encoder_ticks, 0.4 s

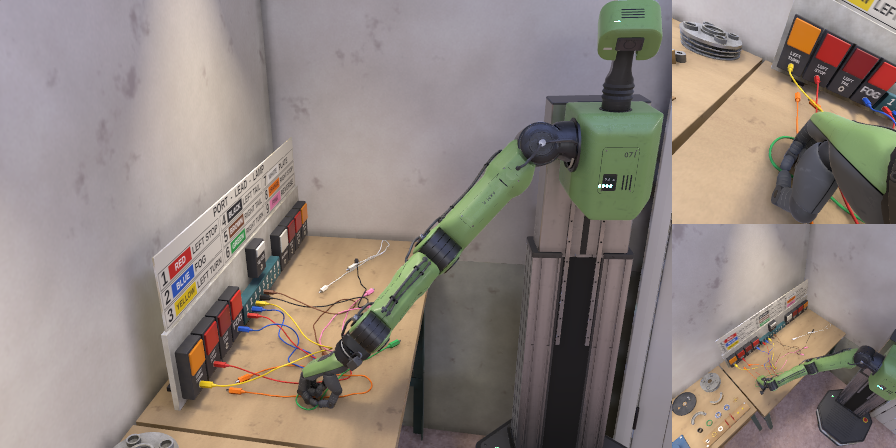R joints 21 42 49 -65 94, 443 -657 -5, 17 -8 -98, -25 -97 3, 0, tips 18 35 105, 19 50 107, 6 43 74, -10 40 66. Torso joints 758. Base. Camera 1496 -434 877, -91 -14 -39, -13 99 -4
2282,2529,2606,1303,3115,0,18,35,105,19,50,107,6,43,74,-10,40,66,758,0,0,2048

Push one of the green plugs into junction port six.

2301,2529,2632,1225,3120,0,18,43,103,20,43,103,6,43,69,-10,40,61,758,0,0,2048
